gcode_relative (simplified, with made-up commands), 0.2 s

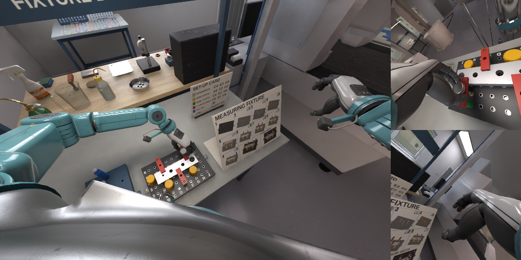R 502 -269 385, 56 0 -83, 83 0 56, 65, tips 15 6 125, 24 87 125, 7 87 126. L 368 148 100, 0 1 -100, 9 100 1, 34, tips 15 -22 125, 24 -71 126, 6 -71 125. Base. Head 14 53. Camera 96 18 661, 58 15 -80, 25 -97 0

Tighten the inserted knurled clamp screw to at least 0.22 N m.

T1 G91 G1 X0.0 Y0.0 Z0.0 A0.0 B0.0 C0.0 S66.0
T2 G91 G1 X-0.3 Y0.2 Z-0.2 A0.2 B0.2 C21.1 S33.3
T2 M100 (index) -0.1 0.3 -1.0
